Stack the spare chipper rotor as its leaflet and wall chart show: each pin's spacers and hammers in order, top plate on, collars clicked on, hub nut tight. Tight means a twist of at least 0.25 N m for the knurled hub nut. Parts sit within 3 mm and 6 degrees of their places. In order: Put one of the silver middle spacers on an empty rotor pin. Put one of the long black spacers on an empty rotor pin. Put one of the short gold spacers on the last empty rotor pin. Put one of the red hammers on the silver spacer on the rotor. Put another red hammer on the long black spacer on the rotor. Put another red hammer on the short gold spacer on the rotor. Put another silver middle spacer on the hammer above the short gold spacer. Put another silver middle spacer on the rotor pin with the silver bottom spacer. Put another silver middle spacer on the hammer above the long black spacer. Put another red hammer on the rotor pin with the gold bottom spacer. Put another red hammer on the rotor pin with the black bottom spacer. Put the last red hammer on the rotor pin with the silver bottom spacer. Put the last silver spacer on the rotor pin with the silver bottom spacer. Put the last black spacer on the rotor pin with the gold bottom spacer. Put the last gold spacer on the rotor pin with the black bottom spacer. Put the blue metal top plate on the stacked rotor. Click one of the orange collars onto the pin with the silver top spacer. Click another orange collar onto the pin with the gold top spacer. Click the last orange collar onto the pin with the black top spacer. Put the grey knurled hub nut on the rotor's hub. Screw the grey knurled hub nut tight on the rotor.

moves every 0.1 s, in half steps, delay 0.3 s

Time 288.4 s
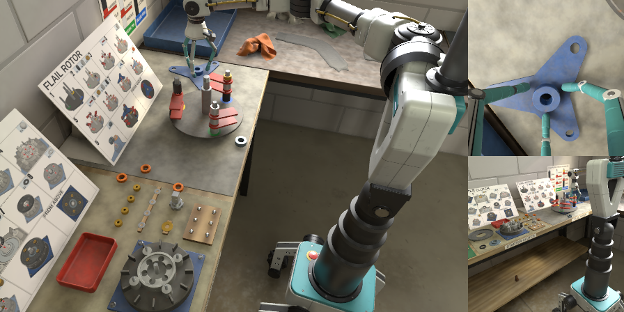C547 R475703553500600500405500470064t500462699i533519699m467519699e562615523

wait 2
Rt500505500i496498500m504498500
hold
Rt500505500i496498500m504498500
Rt500505500i496497500m504497500
Rt500505500m504497500
Rt500505500i496498500m504498500
Rt500505500i496498500m504498500
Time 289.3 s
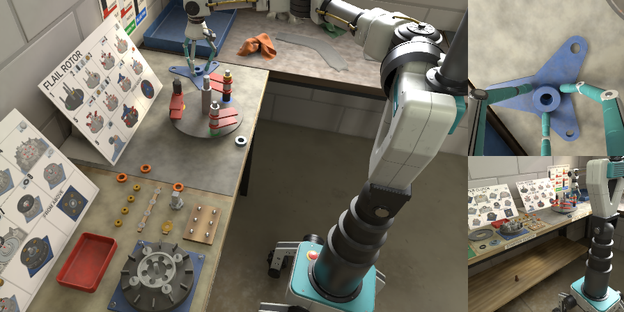C547 R475703553500600500405500470055t500467699i529517699m470517699e562615523

Rt500500501i501500500m504498500
Rt500507498i492495498m509495498
Rt500521493i474485491m526485491
R502494496t500534487i458476481m541477481
R502486496t500536486i454474478m545474478
